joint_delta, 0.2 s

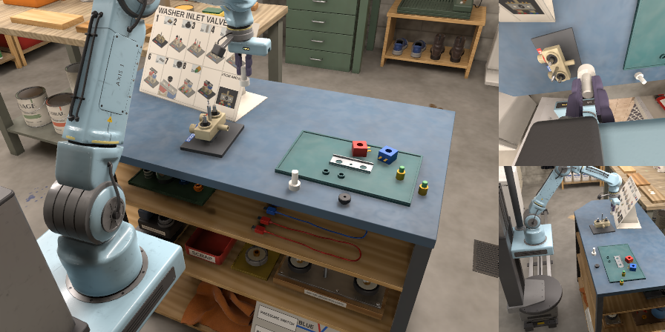R joints -5 31 -18 81 -14 81 -40, 610 -56 210, 0 -1 -100, 7 -100 1, 14. Torso joints 462. Base. Camera -338 -541 675, 72 36 -59, 42 -90 -3

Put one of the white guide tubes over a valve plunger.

R457444498544479513536486
